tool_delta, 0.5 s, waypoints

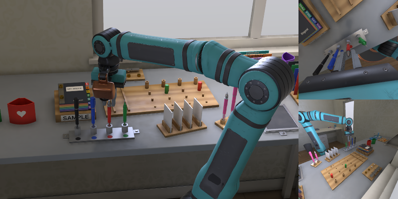R -109 911 1462, 0 100 0, 99 0 -14, 20. Camera 1047, 2 52 85, 100 -3 0

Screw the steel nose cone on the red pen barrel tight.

R500500500500500500481
